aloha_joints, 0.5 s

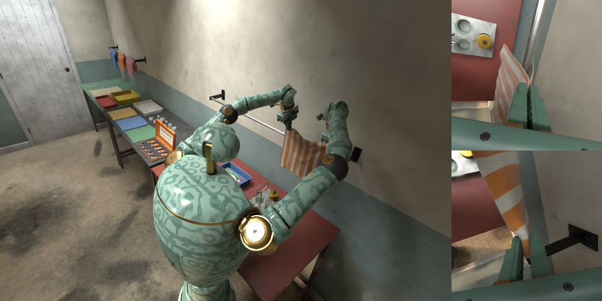R joints 128 14 -108 50 -105 107 -89, 622 -156 529, 34 -1 -94, 94 -2 34, 10. L joints 130 0 -121 37 -88 103 -93, 630 93 531, 34 1 -94, 94 -2 34, 3. Torso joints 399. Base. Camera -332 -506 1084, 55 63 -55, 76 -65 2
[2.264, 0.007, -2.119, 0.649, -1.537, 1.792, -1.615, 0.02, 2.230, 0.244, -1.885, 0.878, -1.834, 1.862, -1.548, 0.09, 0.399, 0.000, 0.000, 0.000]

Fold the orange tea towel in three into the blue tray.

[2.379, 0.079, -2.086, 0.817, -1.551, 1.737, -1.509, 0.00, 2.325, 0.303, -1.863, 1.006, -1.854, 1.852, -1.472, 0.00, 0.399, 0.000, 0.000, 0.000]
